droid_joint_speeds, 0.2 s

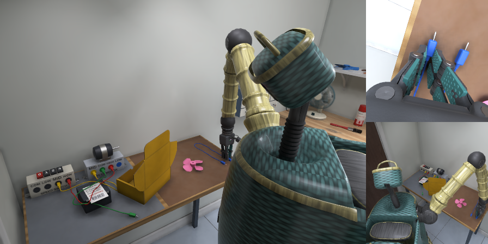R joints 153 36 -58 122 8 -19 139, 275 -698 21, -9 5 -99, 52 86 0, 13. Torso joints 661. Base. Camera 142 582 820, 29 -86 -42, -94 -33 3

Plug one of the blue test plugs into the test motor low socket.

[0.05, -0.05, -0.03, 0.01, -0.05, -0.06, 0.03, 1.00, 0.001, 0.000, 0.000, 0.00]
